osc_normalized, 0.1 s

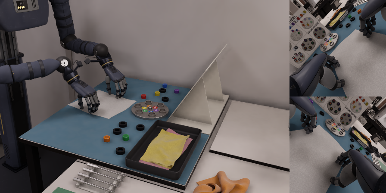R 446 21 15, 1 0 -100, 97 24 1, 47, tips 14 12 125, 21 73 125, 4 75 125, -13 72 121, -27 75 109. L 438 207 15, 1 0 -100, -99 14 -1, 45, tips 15 -16 125, 21 -74 126, 4 -77 125, -13 -74 122, -27 -75 109. Base. Camera 1391 -921 670, -51 75 -41, 82 57 2

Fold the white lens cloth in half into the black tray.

[-0.002, -0.003, -0.007, 0.000, 0.000, 0.000, 0.43, 0.000, 0.012, -0.001, 0.000, -0.007, -0.002, 0.000, 0.000, 0.000, 0.000, 0.000, 0.000, 0.000, 0.000, 0.000, 0.000, 0.000, 0.000, 0.000, 0.000, 0.000, 0.21, 0.000, -0.028, -0.006, 0.000, 0.020, -0.006, 0.000, 0.009, -0.006, 0.000, 0.033, 0.000, 0.000, 0.024, 0.000, 0.000, 0.000, 0.000]
